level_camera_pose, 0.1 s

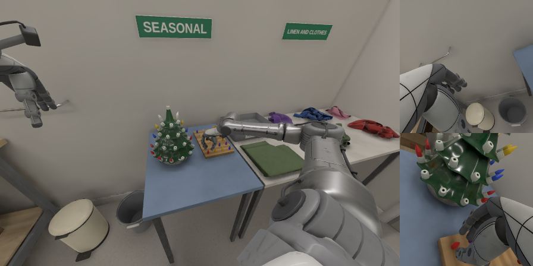R 56 521 636, 0 100 0, -88 0 47, 23, tips 15 31 134, 26 70 135, 7 70 136, -11 43 71. L -406 147 322, 0 100 0, 61 0 -80, 104, tips 9 10 133, 25 -112 135, 6 -113 135, -11 -113 131. Base. Head -37 33. Camera 590, 0 55 84, 100 0 0
R514630409500600500412500547023t500500500i500500500m500500500r500500500 L398537330500600500561500420104t500500500i500500500m500500500r500500500 B500500500 E500500

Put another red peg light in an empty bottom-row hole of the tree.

R514635409500600500412500547012t501506500i500495500m500494500r500500499
